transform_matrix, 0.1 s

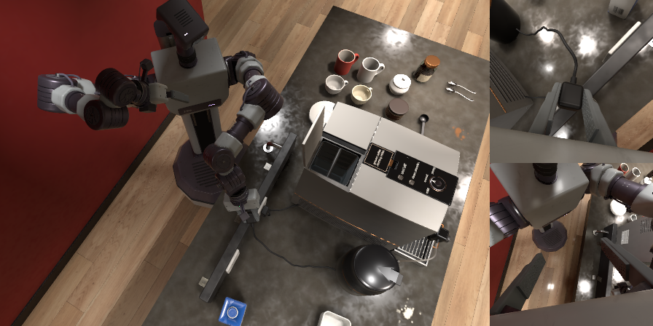R 292 -94 453, -30 43 -85, 34 88 32, 104. L 648 64 164, 42 18 -89, -24 -92 -30, 35. Camera 905 -29 1268, -39 11 -91, 29 96 -1
right matrix: -0.889 0.341 -0.305 0.292 0.191 0.882 0.430 -0.094 0.416 0.324 -0.850 0.453; gripper: 0.104
left matrix: 0.874 -0.245 0.419 0.648 -0.345 -0.921 0.180 0.064 0.342 -0.302 -0.890 0.164; gripper: 0.035

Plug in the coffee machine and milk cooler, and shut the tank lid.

right matrix: -0.890 0.341 -0.304 0.292 0.190 0.882 0.431 -0.095 0.415 0.325 -0.850 0.453
left matrix: 0.891 0.122 0.438 0.625 -0.024 -0.950 0.311 0.061 0.454 -0.288 -0.843 0.165; gripper: 0.028
